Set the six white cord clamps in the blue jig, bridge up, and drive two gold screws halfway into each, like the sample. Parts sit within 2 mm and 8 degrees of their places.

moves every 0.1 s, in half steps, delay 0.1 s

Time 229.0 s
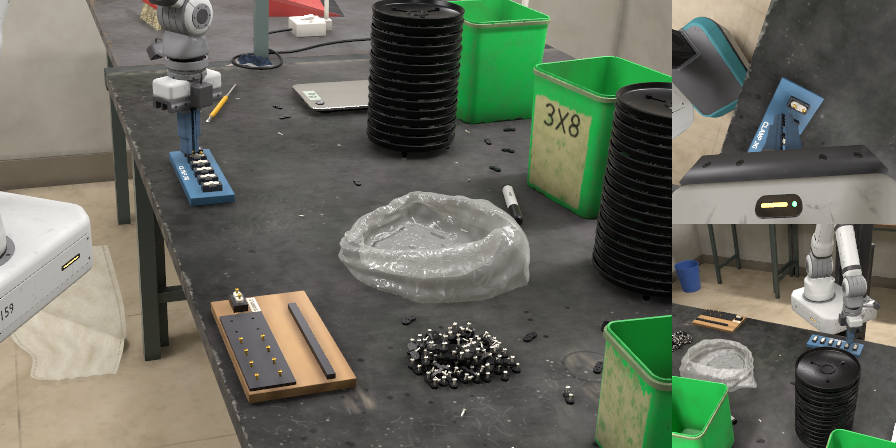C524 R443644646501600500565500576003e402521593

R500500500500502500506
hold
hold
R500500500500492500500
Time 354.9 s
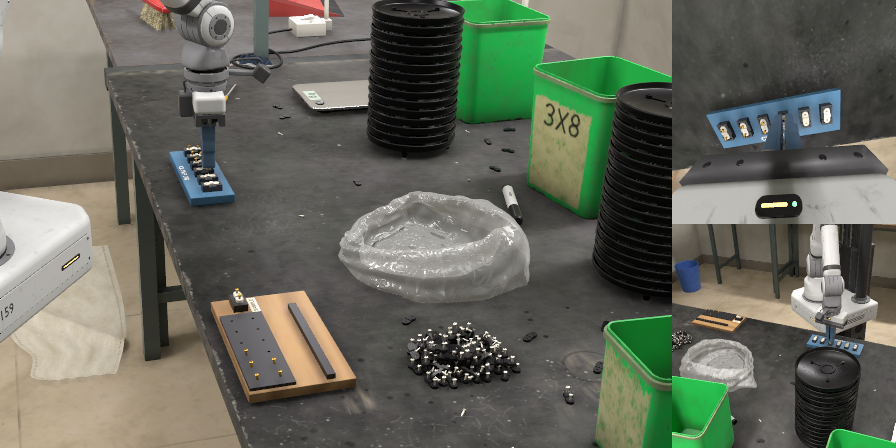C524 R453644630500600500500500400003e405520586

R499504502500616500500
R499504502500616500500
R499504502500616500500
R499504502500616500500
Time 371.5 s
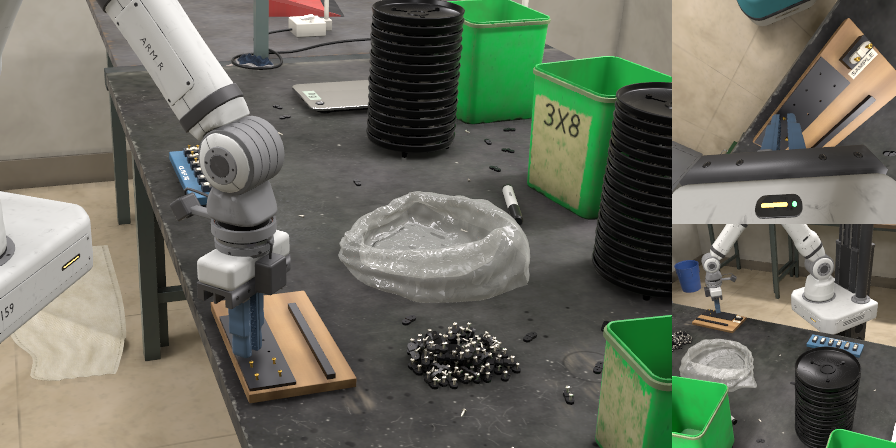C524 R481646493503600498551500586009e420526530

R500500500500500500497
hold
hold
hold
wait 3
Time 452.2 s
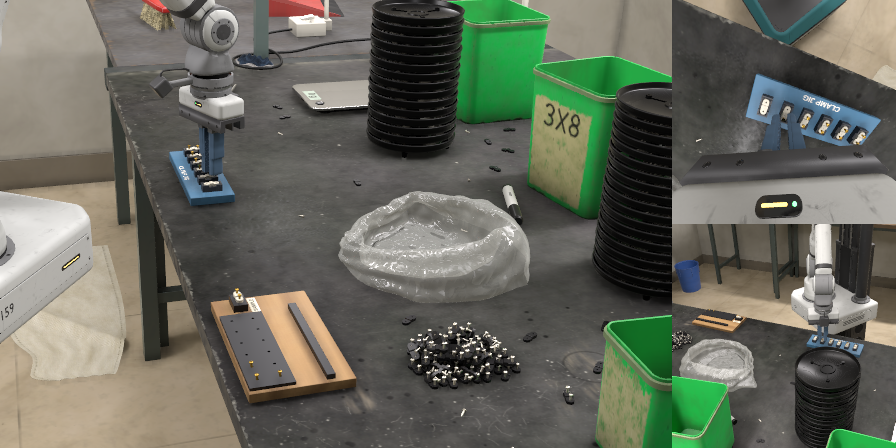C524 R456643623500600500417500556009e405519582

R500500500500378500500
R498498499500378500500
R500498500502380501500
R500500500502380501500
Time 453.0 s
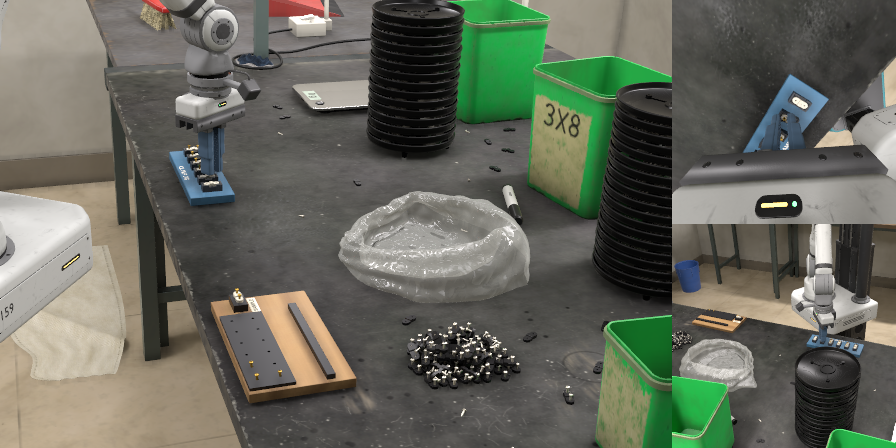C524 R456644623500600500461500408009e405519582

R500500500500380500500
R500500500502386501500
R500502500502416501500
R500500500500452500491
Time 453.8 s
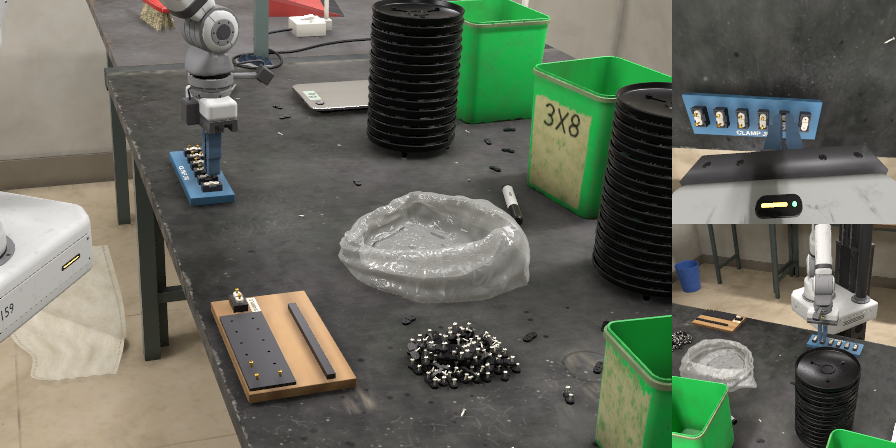C524 R456644623500600500544500410004e405519582

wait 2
R500502500
R500504500500508500500
R500504500500546500500
R500504500498588499500
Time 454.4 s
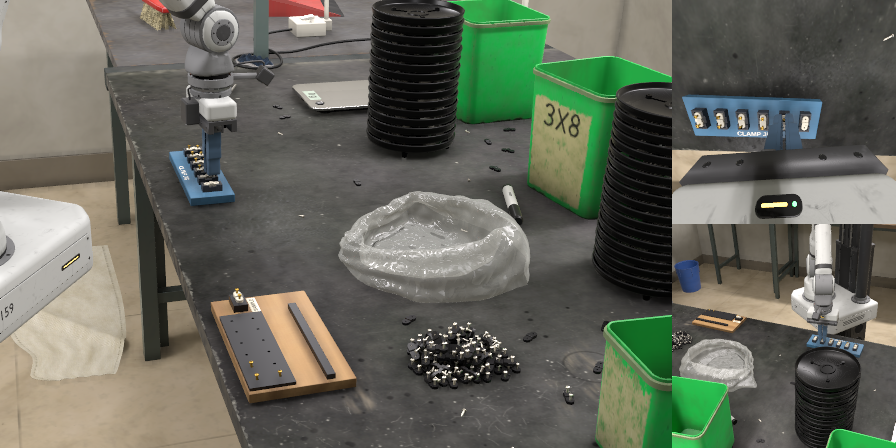C524 R456644623500600500532500405004e405519582

R500504500498610499500
R500504500500614500500
R500504500500616500500
R500504500500616500500
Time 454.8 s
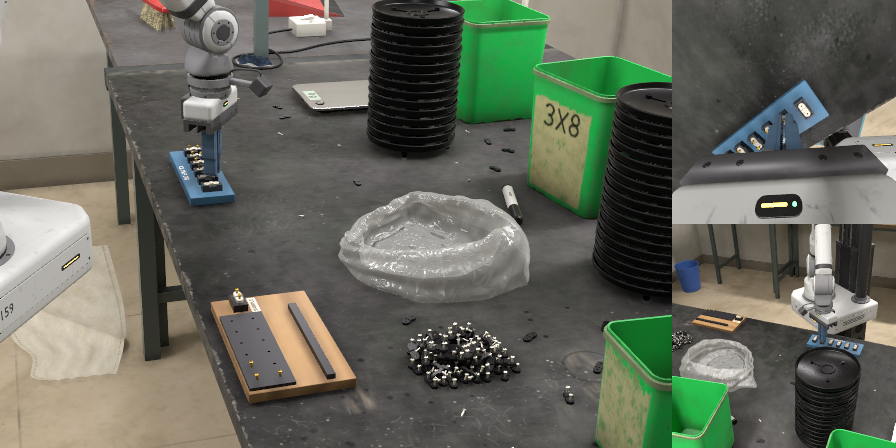C524 R456644623500600500454500411004e405519582

R500504500500616500500
R499504502500616500500
R499504502500616500500
R499504502500614500500
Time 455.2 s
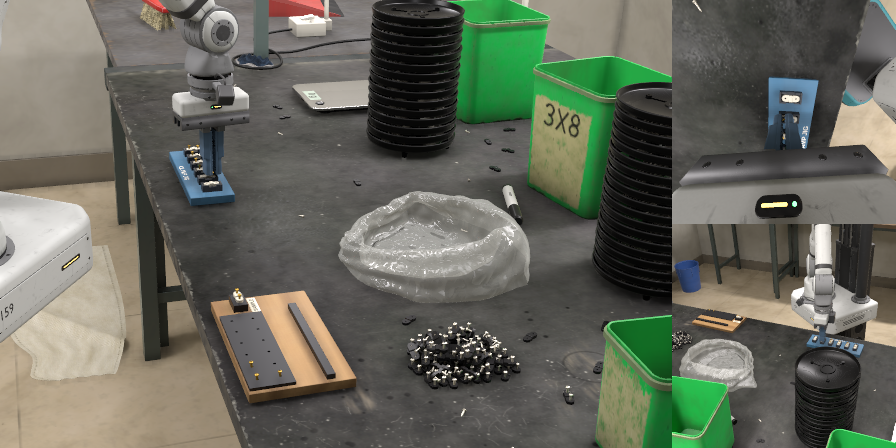C524 R456644623500600500403500475004e405519582

R499504502500614500500
R500504500500616500500
R500504500500616500500
R500504500500616500500
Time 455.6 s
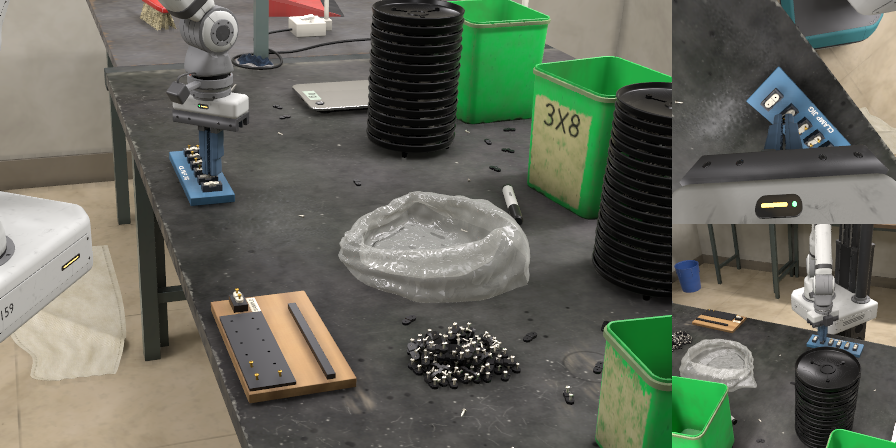C524 R456644623500600500416500555004e405519582

R500504500500616500500
R500504500500616500500
R500504500500616500500
R502504501500616500500
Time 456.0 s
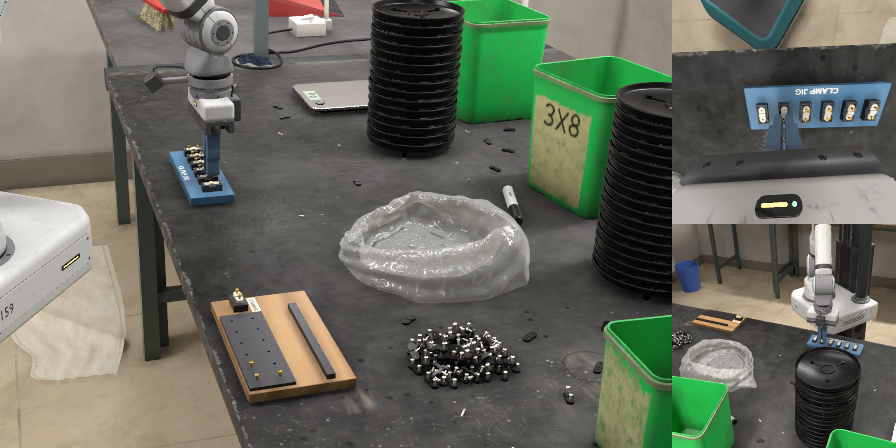C524 R456644623500600500484500599004e405519582

R500504500500616500500
R500504500498616499500
R500504500498616499500
R500504500500614500500
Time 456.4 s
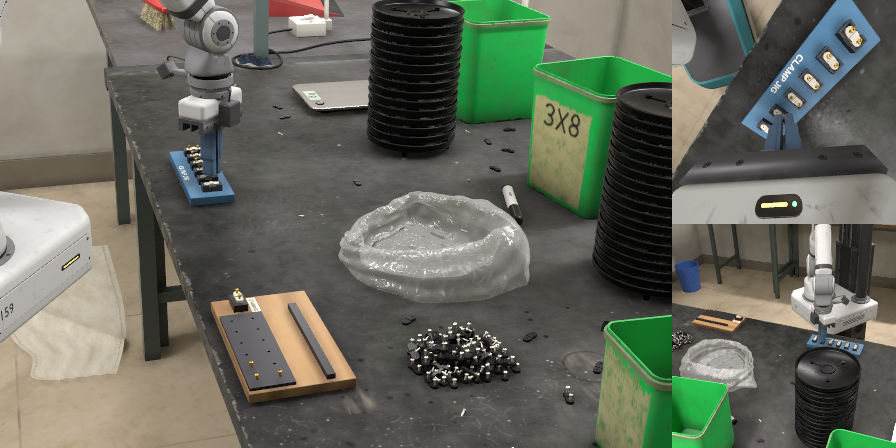C524 R456644623500600499563500578004e405519582

R500504500501614498500
R500504500500616500500
R500504500500616500500
R500504500500616500500
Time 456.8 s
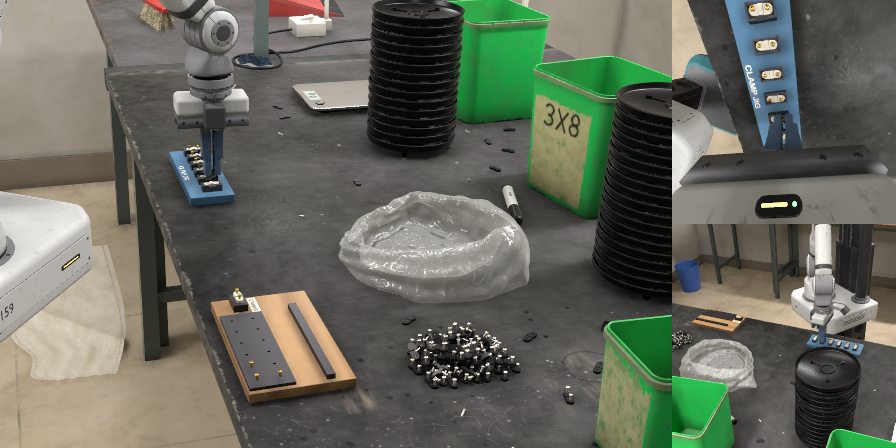C524 R456644623500600500600500506004e406519582

R499504502498616499500
R499504502498608499500
R499504502500570500500
hold
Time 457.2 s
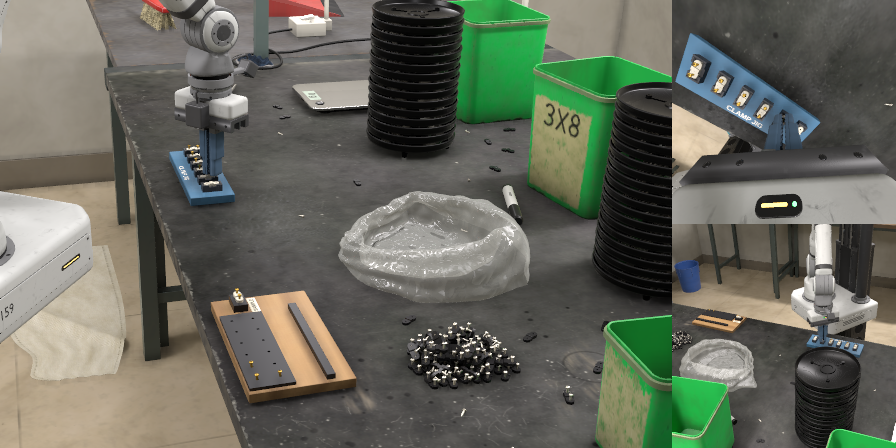C524 R456644623500600500580500440004e405519582

hold
hold
R500502500500502500510
R500500500500502500508
hold
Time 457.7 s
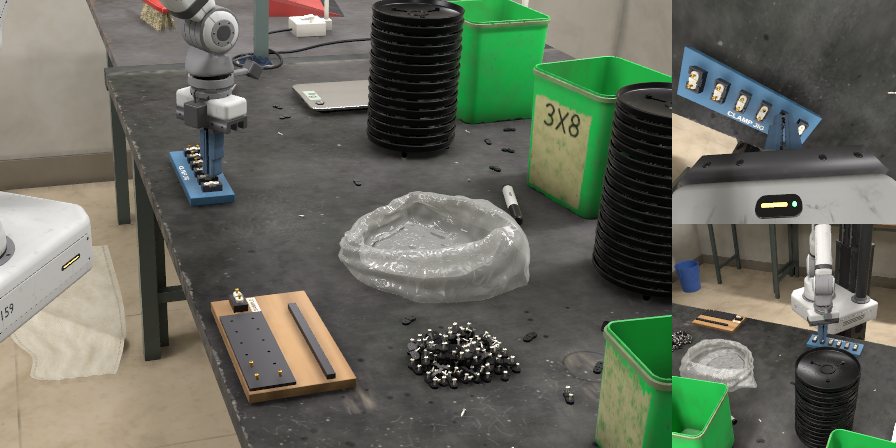C524 R456644623500600500578500438010e405519582

hold
hold
hold
hold
R498486499500486500500
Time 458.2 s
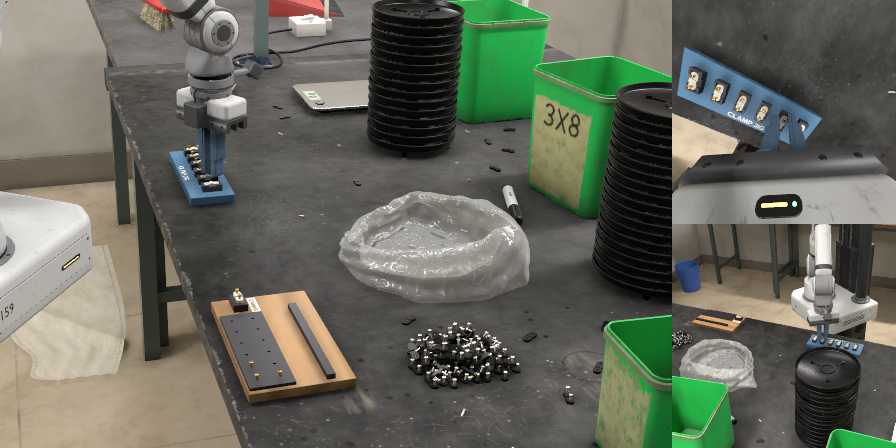C524 R456644623500600500578500438012e405519582

R501472493500472500500
R505464474500466500500
R510464447500466500500
R516468421499466502500
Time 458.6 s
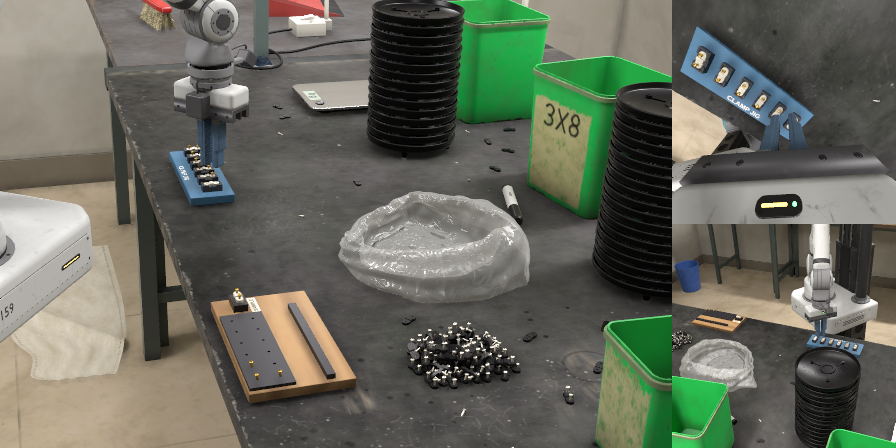C524 R457637617500600500590500457012e401516577

R520472399499466502500
R524478384500466500500
R524480374500466500500
R525486370497466500500
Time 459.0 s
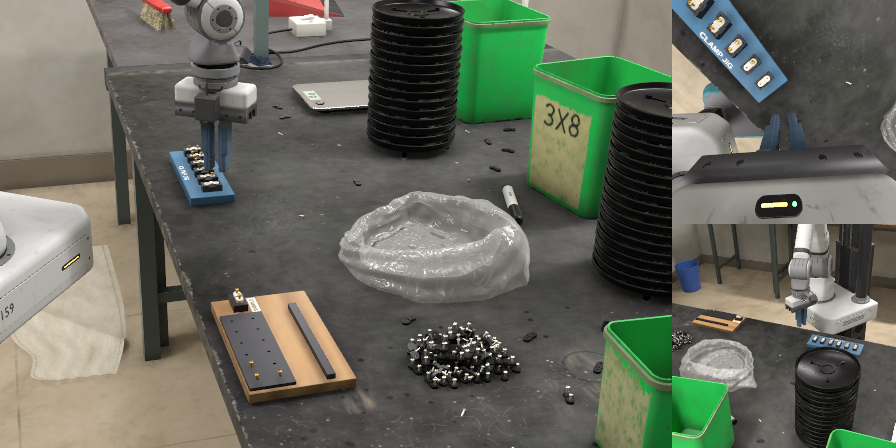C524 R461632594500600500598500481012e396513566

R527490371497466500500
R525494370497466500500
R526494368498466499500
R526498368498466499500
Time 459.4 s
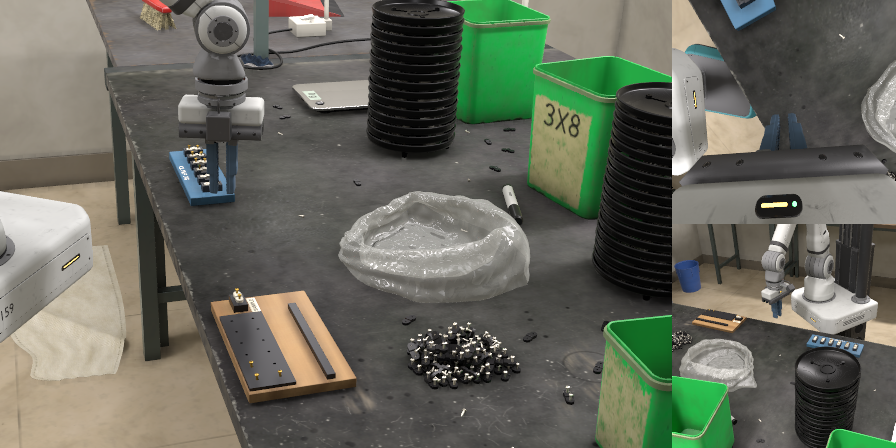C524 R467630566500600500600500506012e396513559

R528500370497468500500
R528502370497468500500
R529504368498466499500
R527506367498466499500
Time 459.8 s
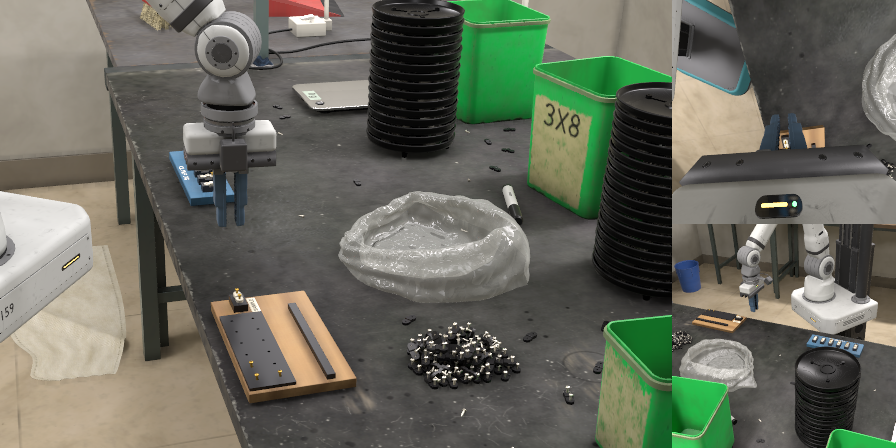C524 R473631539501600499595499530012e401514552

R526508368497466500500
R527512374497466500500
R526514378498466499500
R524516387498466499500
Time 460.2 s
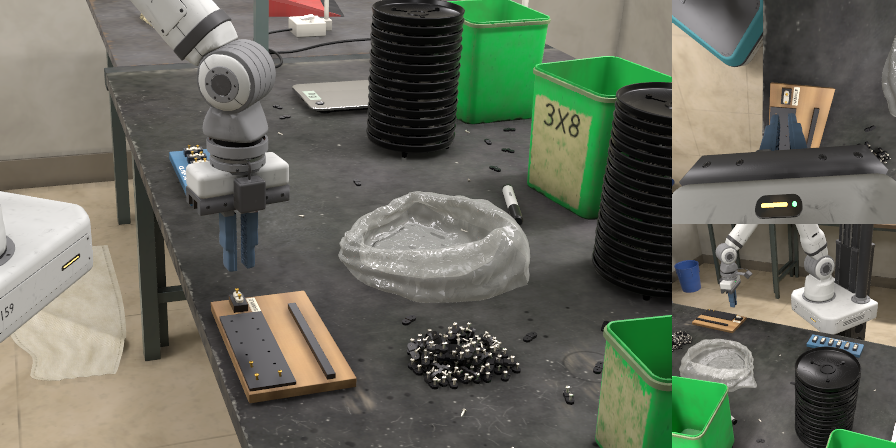C524 R478633512501600499585499552012e409518542

R522518400498466499500
R519522416497466500500
R517522429497466500500
R512524446498466499500
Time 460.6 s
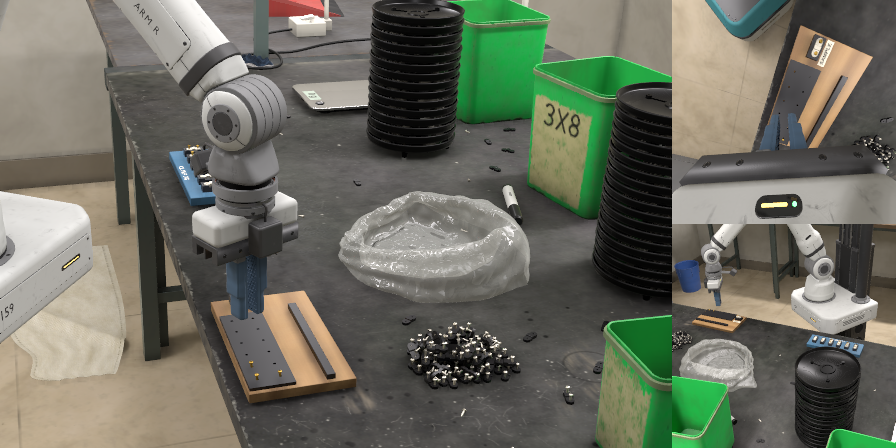C524 R482637493501600499569500572012e416523532

R509524459498468499500
R506522476498476499500
R503516490500484500500
R500508497500492500500
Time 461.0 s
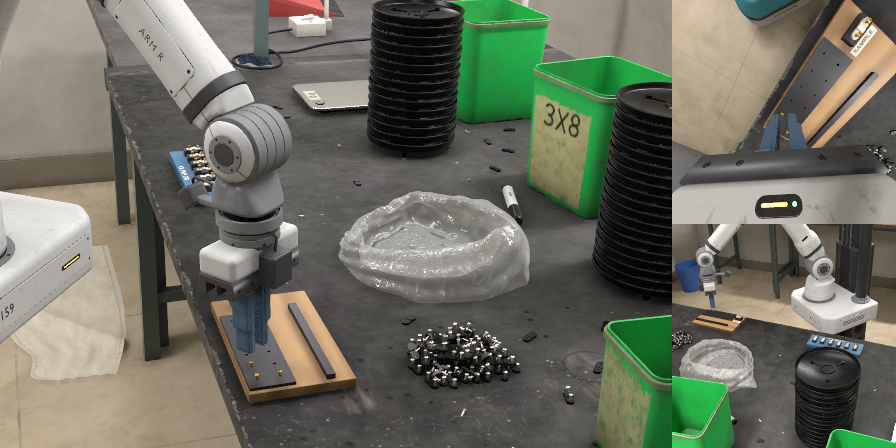C524 R483641487502600499555500584012e420526528

hold
R500500500
hold
R500502500
R500508500
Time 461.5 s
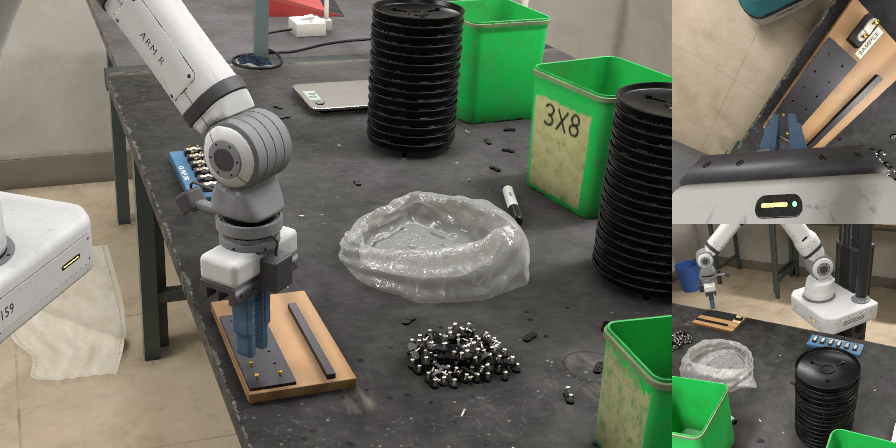C524 R483642487502600499554500584012e420526528

R500514500498500499500
R500514500
R499512502
R500510500
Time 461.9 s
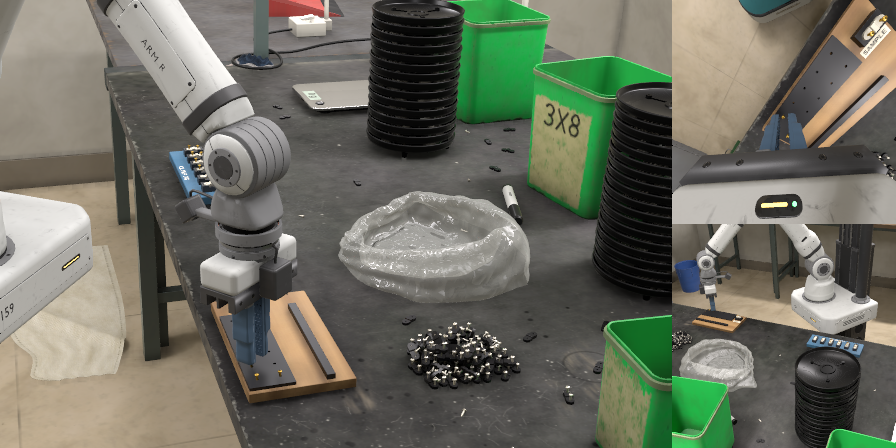C524 R483645487503600498554500584012e421527527

R500508500
R500504500
R500502500500500500497
hold
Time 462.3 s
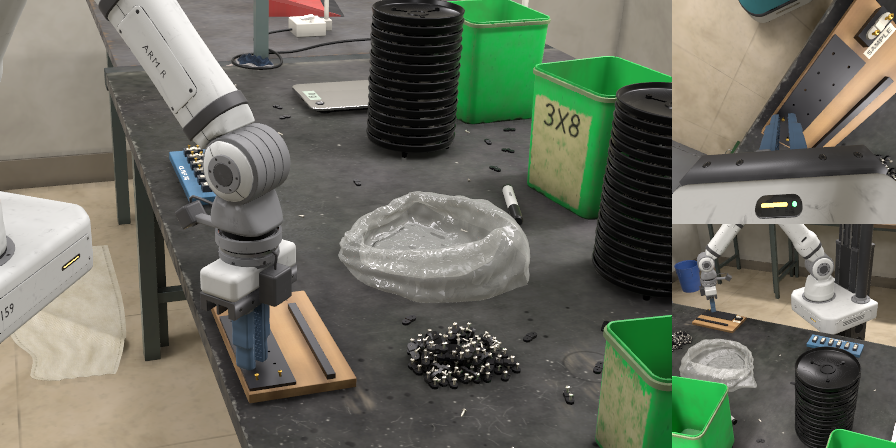C524 R483646487503600498554500584011e421528527

R500500500
R500500500500500500497
hold
hold
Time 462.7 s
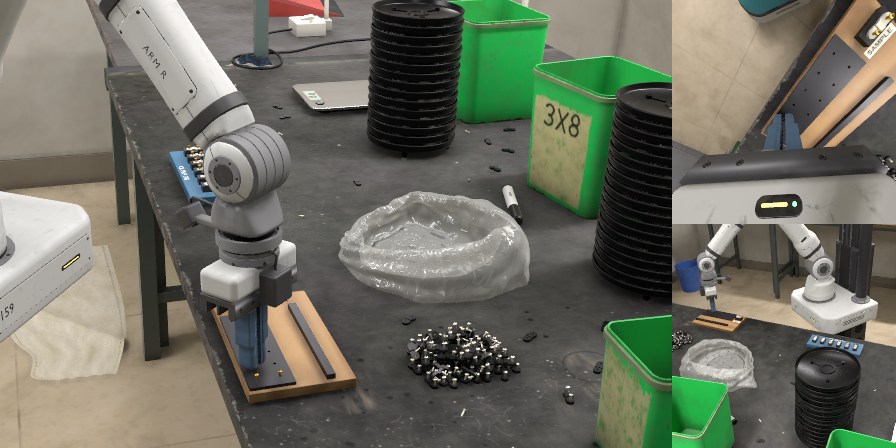C524 R483646487503600498554500584004e422528527

hold
hold
R498500499500500500509
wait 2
R498500499500500500509
R498500499500500500509
R500500500500500500509
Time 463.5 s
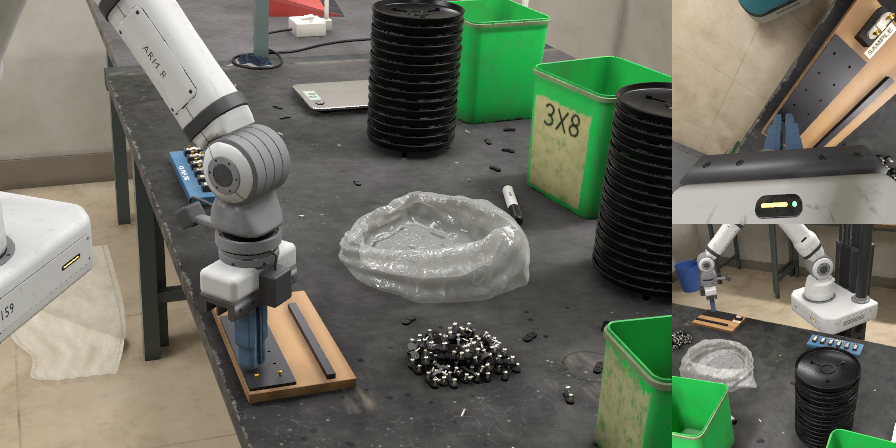C524 R483646487503600498554500584004e421528526

R500500500500500500509
hold
hold
hold
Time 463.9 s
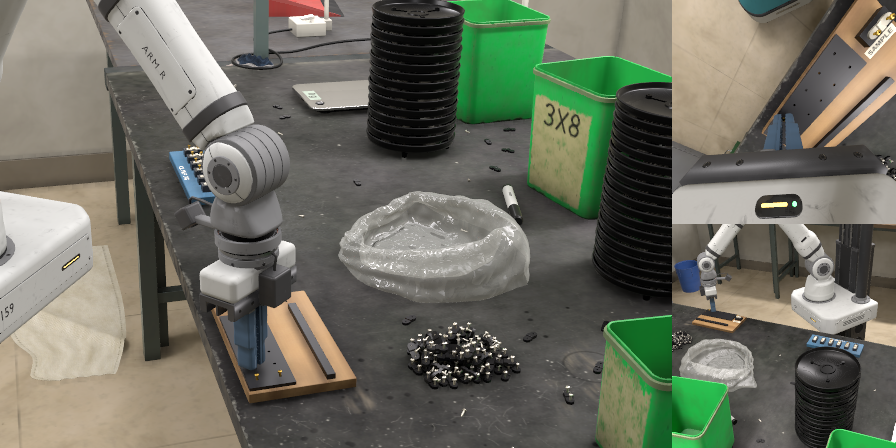C524 R483646487503600498554500584004e421528526

R500484500500500500505
R500470503500494500500
R495454519500462500500
R491450541500428500500
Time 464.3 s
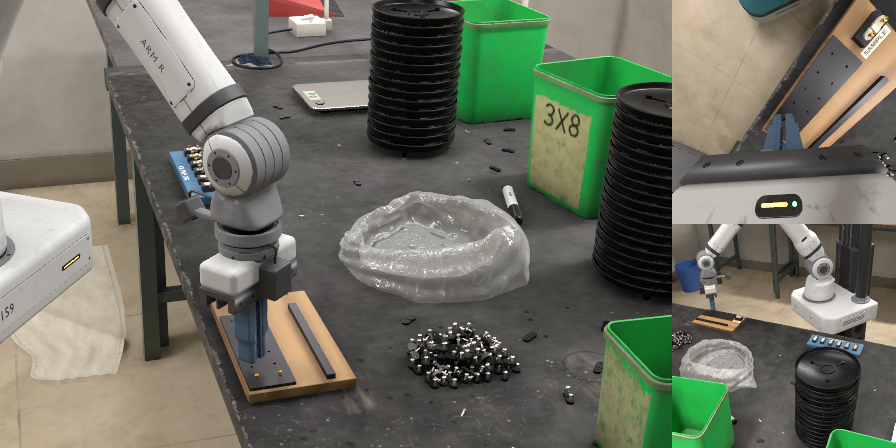C524 R483642488503600498550500587004e419525529

R483450571502412501500
R476458596502410501500
R473466616502408501500
R470472626500408500500
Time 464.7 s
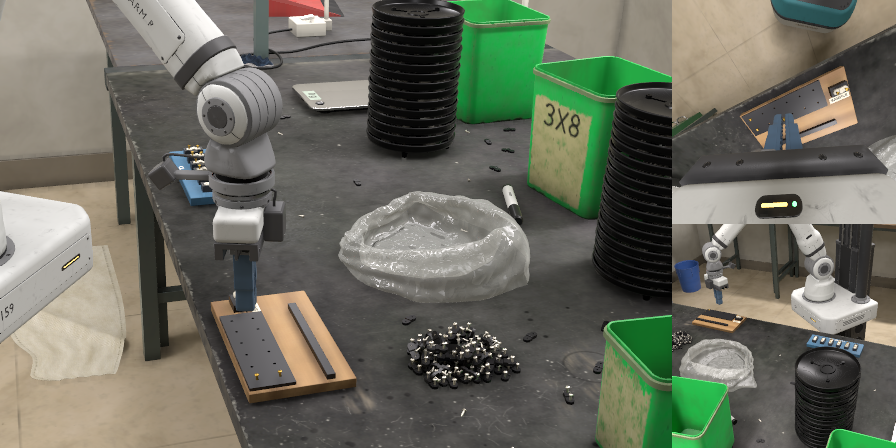C524 R479632504503600500489500599004e409518540

R471480629502408501500
R469484631502408501500
R469488631502408501500
R468490632500408500500
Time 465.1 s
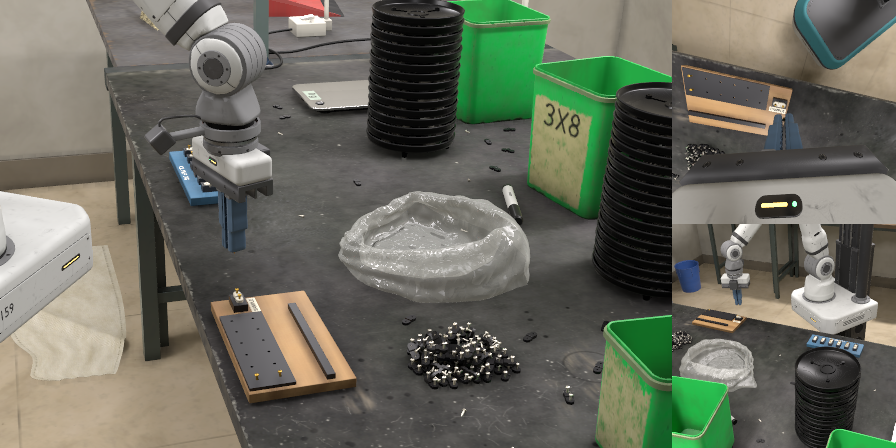C524 R473628532502600501429500570004e399514551

R468494632502408501500
R469496631502408501500
R469500631502410501500
R471502632500410500500
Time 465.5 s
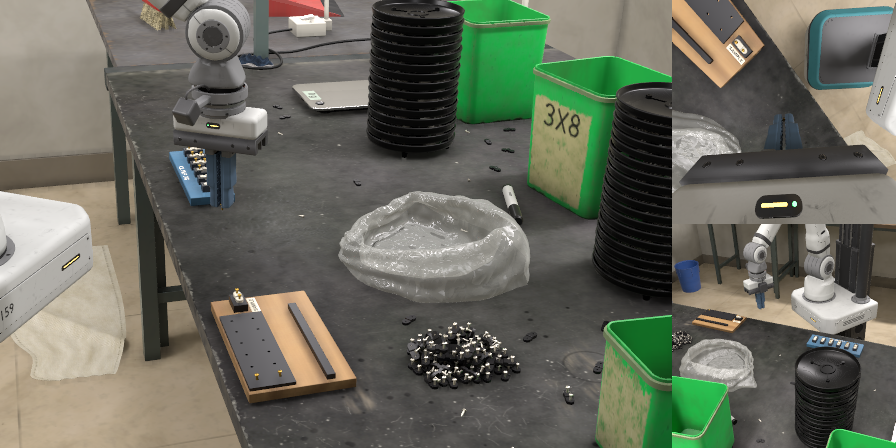C524 R466627559501600501401500510004e392512558

R471504632500408500500
R471506632502408501500
R471510629502408501500
R472514625502408501500
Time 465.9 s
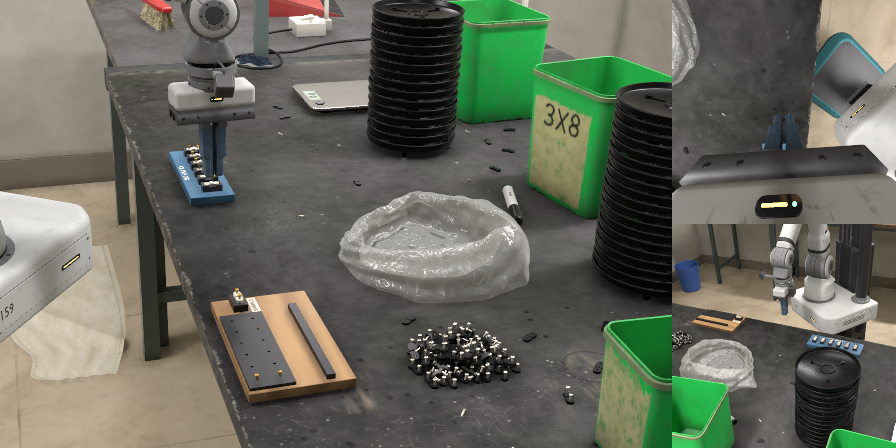C524 R460628587500600500416500446004e391512564

R475516614502408501500
R479518602502410501500
R483520588503410500500
R486522573503408500500
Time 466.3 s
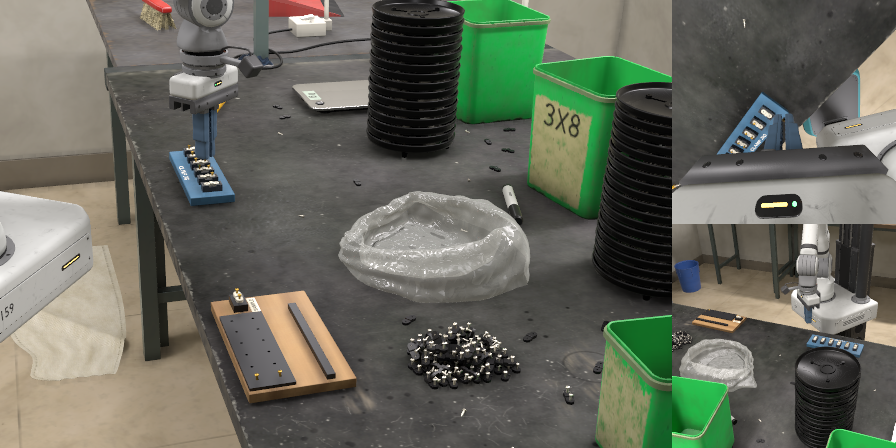C524 R454631610499600499468499405004e395514572

R489526557503408500500
R493526542502412501500
R496522525500432500500
R499518512501454498500
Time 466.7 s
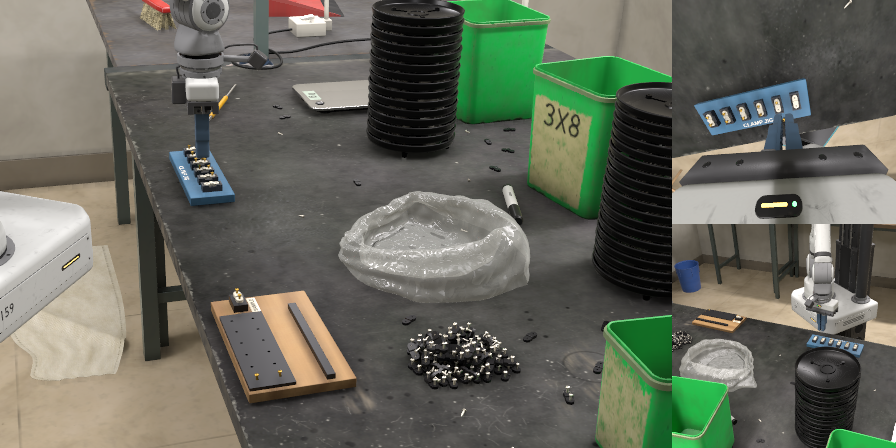C524 R452636621500600500531500405004e399516578

R498510503501476498500
R499502502500492500500
R500500500
hold
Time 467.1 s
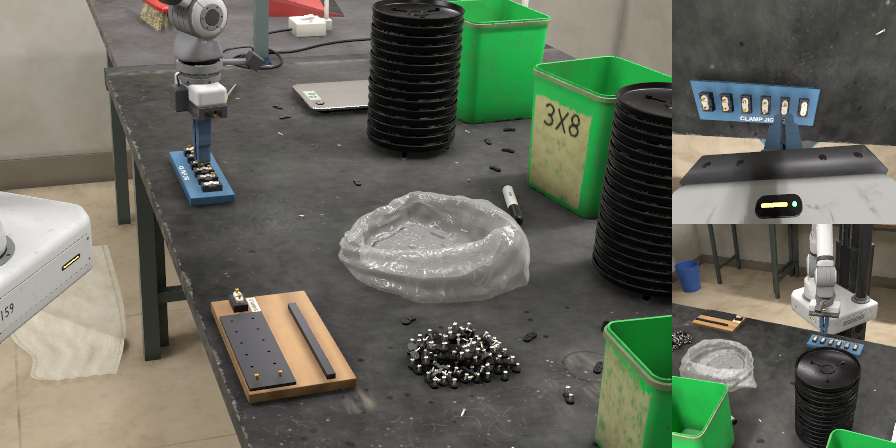C524 R452638622500600500546500411004e400516578

hold
R500498500
hold
R500498500
R500498500
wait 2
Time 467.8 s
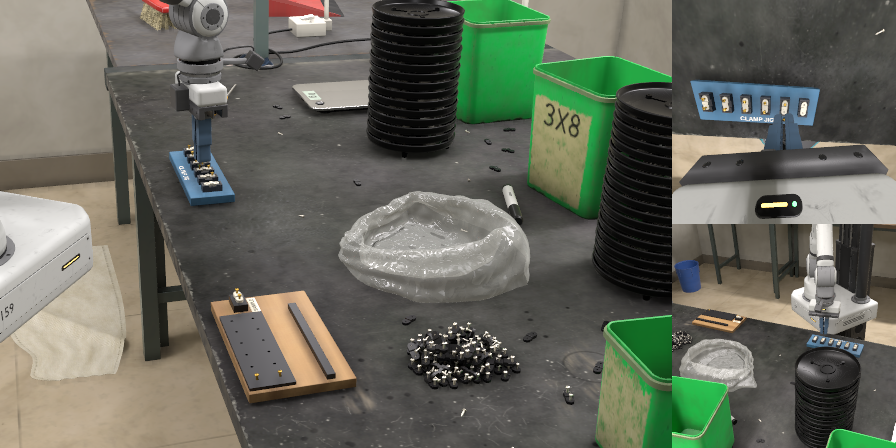C524 R452638622500600500545500411004e400516578

hold
R500506500500500500490
R500512500
R500516500
R500514500
R500512500
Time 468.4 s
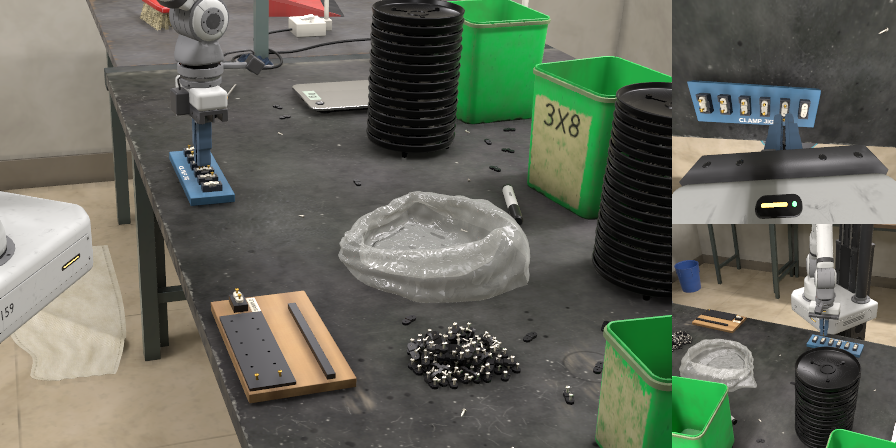C524 R452640622500600500545500411003e401517580

R500510500
R500506500
R500504500
R500504500
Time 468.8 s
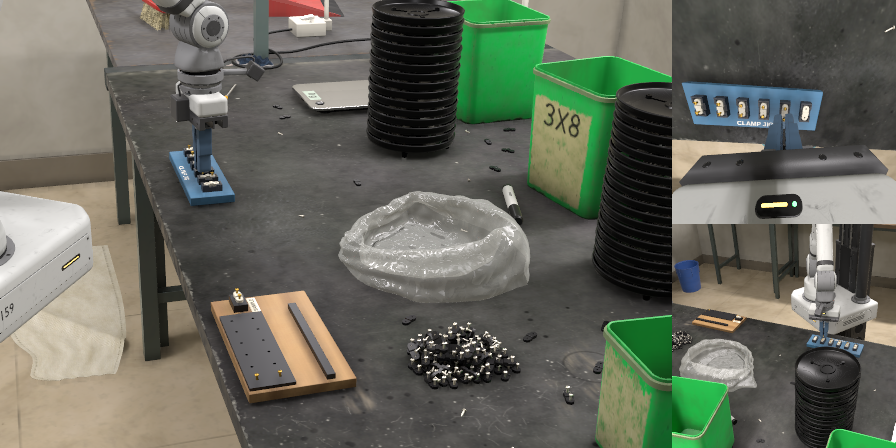C524 R452642622500600500545500411003e402517580

hold
R500502500
R500504500
hold
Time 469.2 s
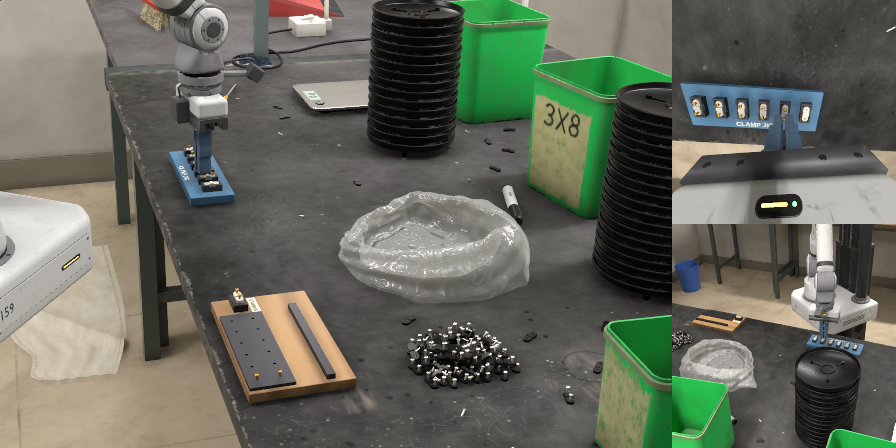C524 R452643622500600500545500411003e403517581

hold
R500502500500546500500
R500504500500592500500
R500504500500612500500
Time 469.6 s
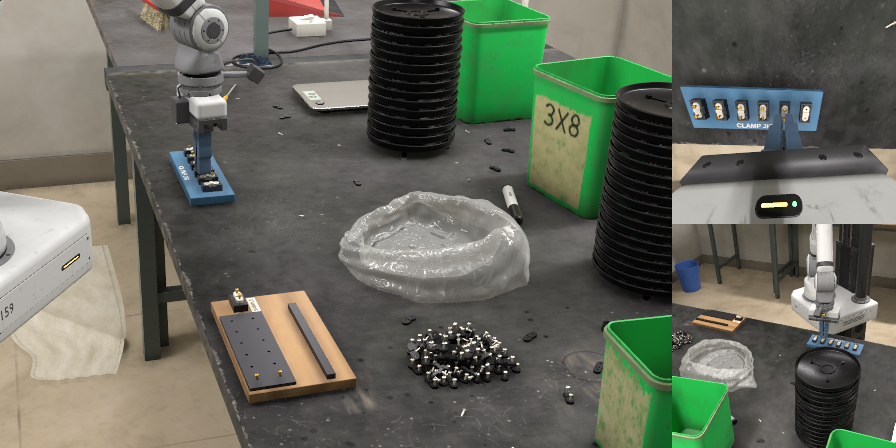C524 R452643622500600500525500403003e403517581

R500504500500614500500
R500504500500616500500
R500504500500616500500
R500504500500616500500
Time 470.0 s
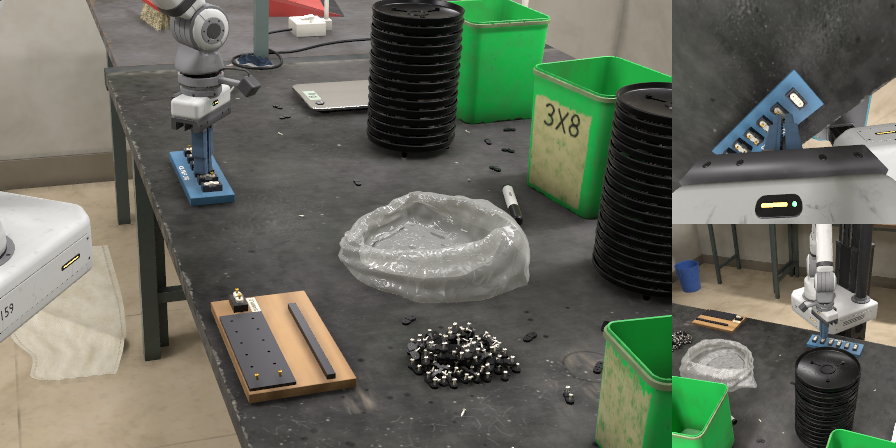C524 R452643622500600500446500416003e403517581

R500504500500616500500
R500504500498616499500
R500504500498616499500
R500504500500616500500
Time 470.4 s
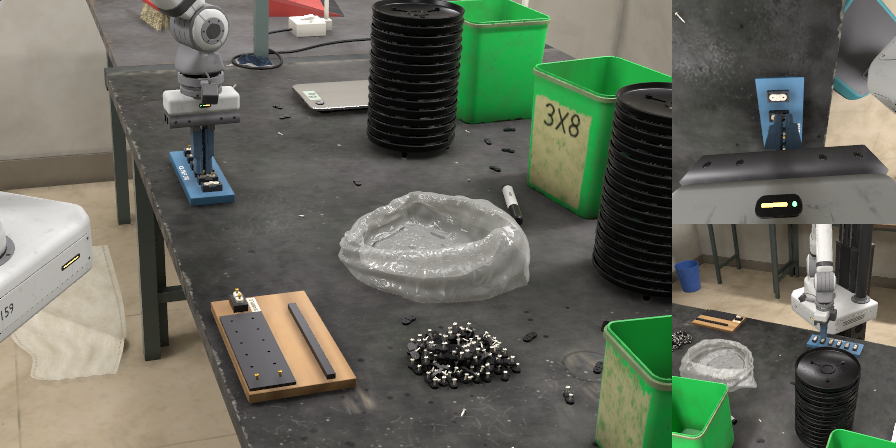C524 R452643622501600500401500484003e403517581

R500504500500616500500
R500504500500614500500
R500504500500614500500
R500504500500616500500
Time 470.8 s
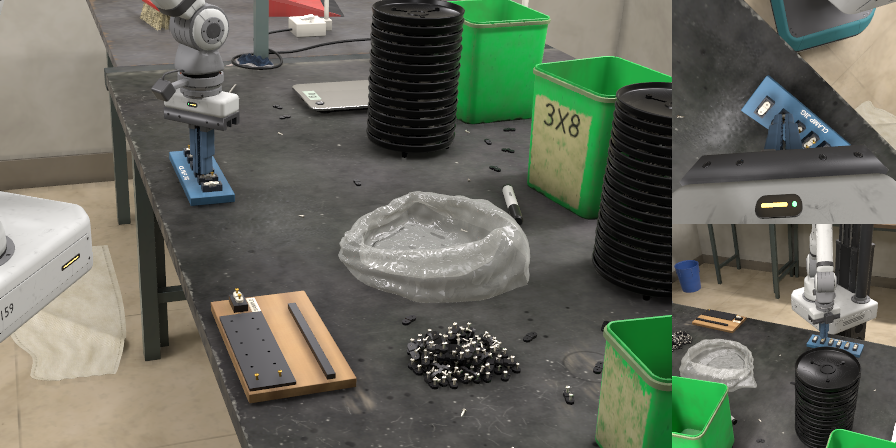C524 R452643622500600500422500562003e403517581

R500504500500616500500
R500504500500616500500
R501504498500616500500
R501504498500616500500
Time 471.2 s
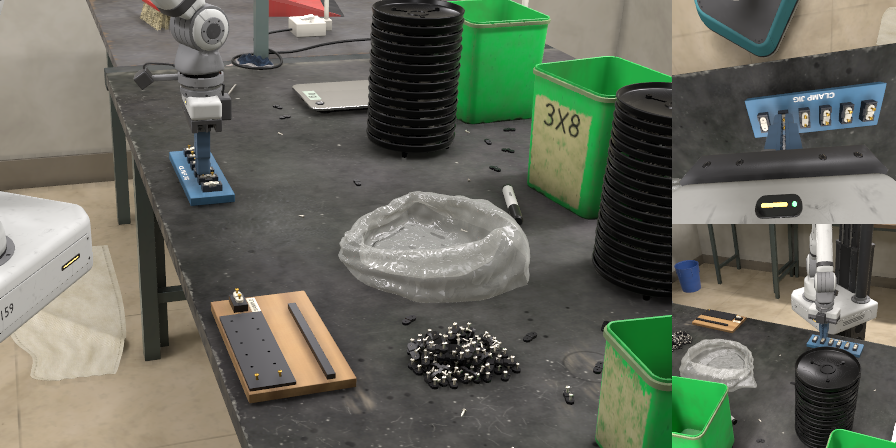C524 R452643622500600500494500600003e403517581

R501504498498616499500
R500504500498616499500
R500504500498614499500
R500504500500614500500
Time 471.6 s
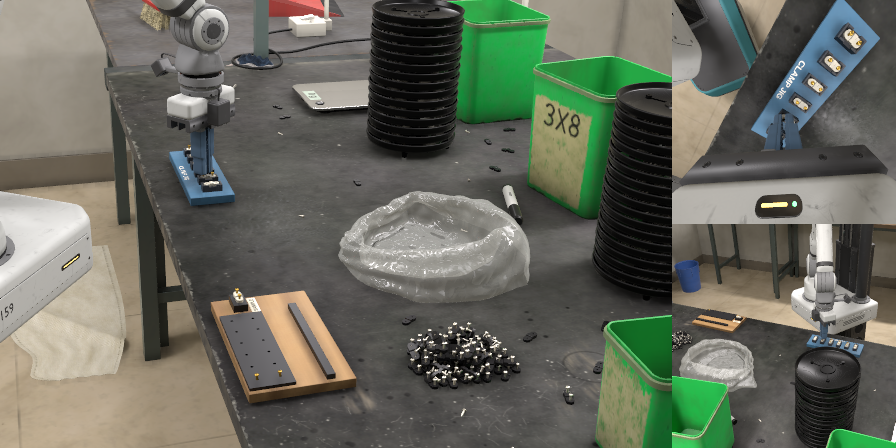C524 R452643622500600500570500572003e403518581

R500504500500616500500
R498504499500616500500
R498504499500616500500
R498504499500616500500
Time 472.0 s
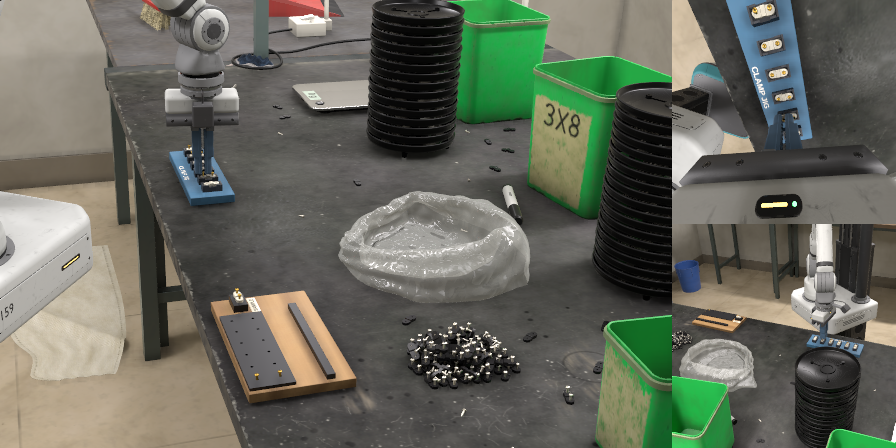C524 R452643622500600500600500497003e403517581

R498504499498608499500
R498504499498568499500
R498504499499528502500
hold
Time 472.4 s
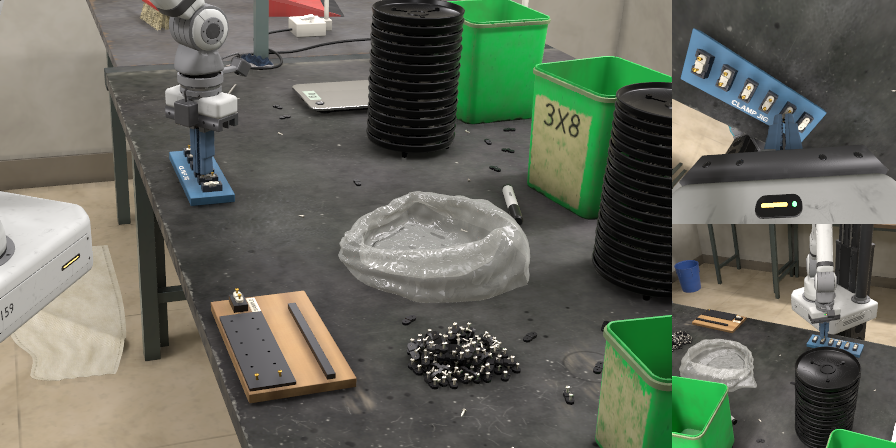C524 R452643622501600500580499440003e403517581

hold
R498500499500500500500
R498498499
hold
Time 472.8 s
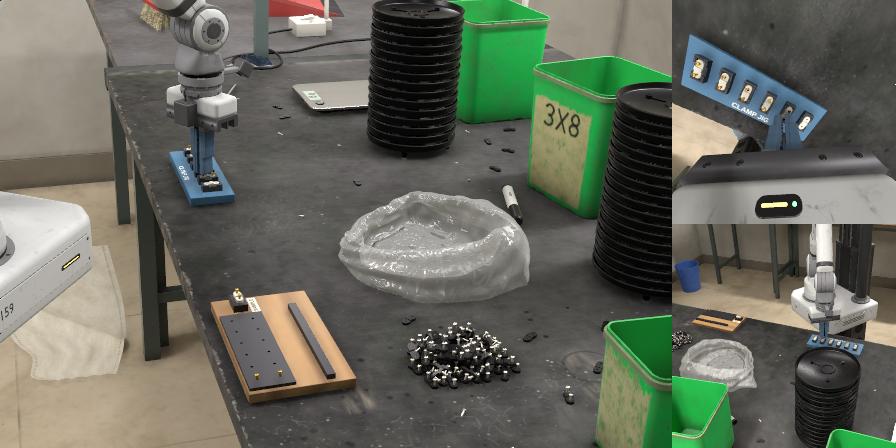C524 R452643622500600500579500439003e403517581

R500498500500500500510
R500498500500500500506
hold
hold
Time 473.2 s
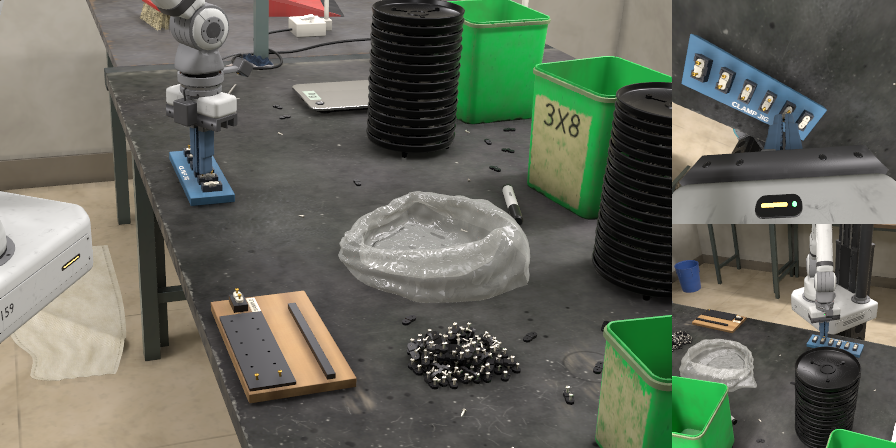C524 R452643622500600500579500439009e402517580

R500500500500492500500
R500500500500450500500
R502500501500406500500
R502500501500384500500
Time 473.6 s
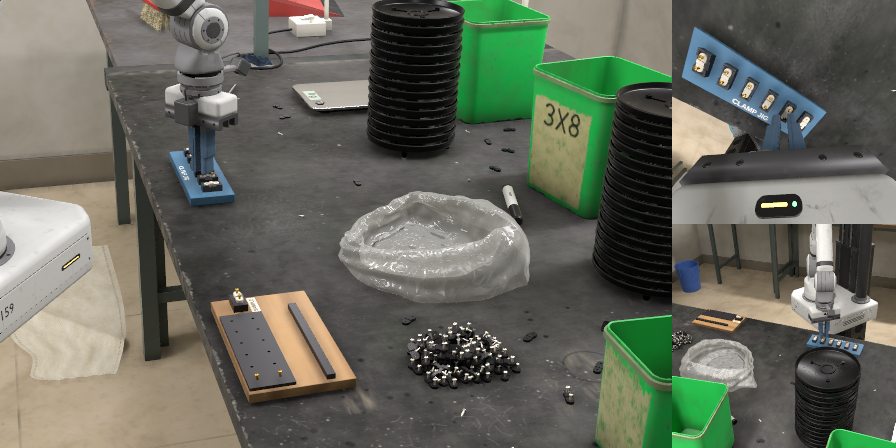C524 R452643622500600500591500460009e402517581

R500500500502380501500
R500500500502380501500
R500498500500380500500
R500498500500380500500
